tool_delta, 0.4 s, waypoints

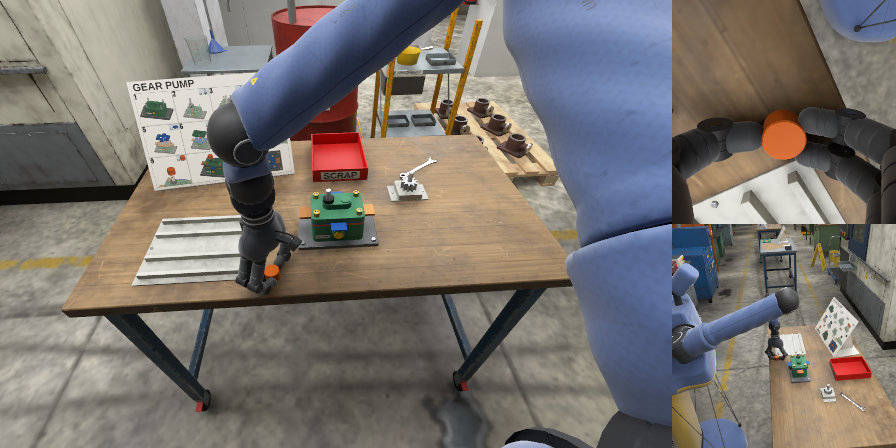R -146 582 421, 0 100 0, -47 0 -88, 24, tips 0 -26 158, 15 21 161, -15 20 161. Base. Head -12 45. Camera 589, 0 71 71, 100 0 0

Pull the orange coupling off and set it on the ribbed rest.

R500500501500500500514t500491501i500510500m500511500 B500500500
